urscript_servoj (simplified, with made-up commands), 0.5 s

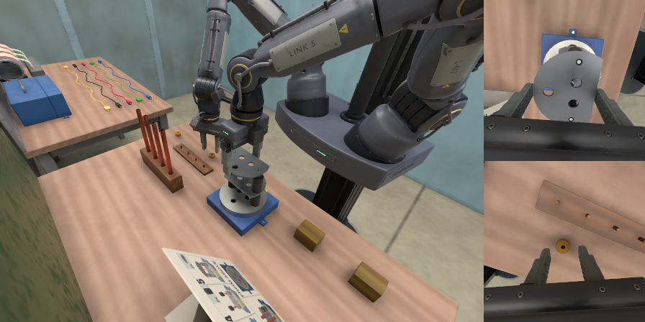R joints 16 47 10 112 -59 32 4, 420 -228 49, 0 0 -100, 65 -76 0, 41. L joints -7 46 26 98 -44 58 -21, 450 31 187, 1 0 -100, -98 -21 -1, 91. Torso joints 500. Base. Camera 694 397 552, -43 -64 -64, -86 52 5
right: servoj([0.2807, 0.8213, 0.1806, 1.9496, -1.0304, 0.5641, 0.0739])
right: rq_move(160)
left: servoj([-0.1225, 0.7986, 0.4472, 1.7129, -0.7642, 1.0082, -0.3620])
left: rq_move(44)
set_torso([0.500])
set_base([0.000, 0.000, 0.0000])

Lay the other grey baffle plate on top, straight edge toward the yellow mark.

right: servoj([0.2800, 0.8780, 0.1626, 1.9348, -1.0936, 0.5329, 0.1305])
left: servoj([-0.1240, 0.8185, 0.4355, 1.7164, -0.7797, 0.9882, -0.3521])
left: rq_move(67)
set_base([0.000, 0.000, -0.0002])
